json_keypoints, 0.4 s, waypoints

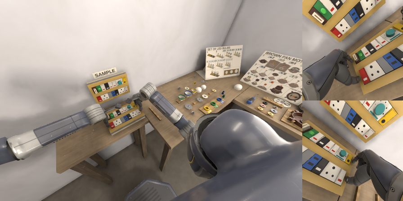R 545 -244 53, 0 0 -100, 100 0 0, 34, tips 16 12 125, 15 79 126, 7 43 74, -10 41 66, -21 40 59. L 544 -18 53, 0 0 -100, -100 1 0, 36, tips 16 -12 125, 15 -81 126, 7 -43 74, -10 -41 66, -21 -39 59. Base. Head -35 45. Camera 100 -47 582, 58 -40 -70, -57 -82 0
{"right": {"points": [545.2, -244.0, 173.1, 517.7, -244.0, 53.1, 572.2, -244.0, 53.0], "thumb": [15.9, 11.8, 124.8], "index": [15.3, 79.3, 125.7], "middle": [6.6, 43.3, 73.9], "ring": [-9.5, 40.5, 65.7], "little": [-21.2, 39.5, 59.5]}, "left": {"points": [544.0, -17.8, 173.2, 516.2, -17.6, 53.2, 571.8, -18.1, 53.1], "thumb": [15.8, -11.6, 124.6], "index": [15.0, -80.8, 125.5], "middle": [6.6, -43.5, 74.2], "ring": [-9.5, -40.7, 65.6], "little": [-21.2, -39.3, 59.5]}, "base": [0.0, 0.0, 0.000], "head": [-0.604, 0.779]}

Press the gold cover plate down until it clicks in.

{"right": {"points": [544.7, -261.1, 169.2, 516.4, -261.2, 49.2, 572.5, -261.3, 49.1], "thumb": [15.8, 11.6, 124.3], "index": [15.0, 82.2, 125.8], "middle": [6.6, 43.5, 73.3], "ring": [-9.6, 40.4, 64.9], "little": [-21.1, 39.5, 59.6]}, "left": {"points": [543.1, -0.2, 170.3, 514.6, 0.1, 50.4, 571.0, -0.2, 50.3], "thumb": [15.8, -10.6, 124.6], "index": [15.0, -81.9, 125.6], "middle": [6.6, -43.5, 74.3], "ring": [-9.5, -40.7, 65.4], "little": [-21.0, -39.3, 59.5]}, "base": [0.1, 0.1, 0.000]}
